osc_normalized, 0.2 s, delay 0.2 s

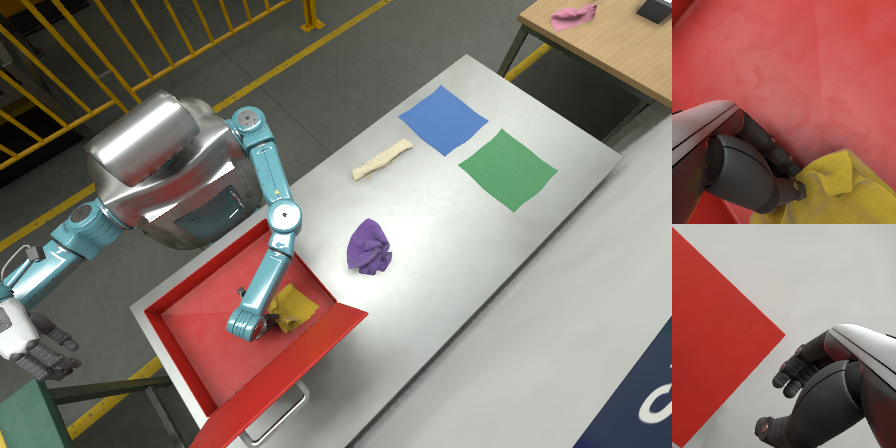R 443 -316 448, 47 2 -88, 88 4 47, 33, tips 15 23 124, 21 70 125, 4 71 126. L 528 -43 35, -2 60 -80, -3 80 60, 0, tips 15 -36 125, 20 -51 126, 6 -50 126. Base. Camera 755 77 1039, -33 21 -92, 62 78 -4

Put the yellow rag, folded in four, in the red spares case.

[0.000, 0.000, 0.000, 0.000, 0.000, 0.000, 0.32, 0.000, 0.000, 0.000, 0.000, 0.000, 0.000, 0.000, 0.000, 0.000, -0.001, -0.007, -0.003, 0.010, -0.006, 0.007, 1.00, 0.000, 0.000, 0.000, 0.000, 0.000, 0.000, 0.000, 0.000, 0.000, 0.000, 0.000, 0.000]
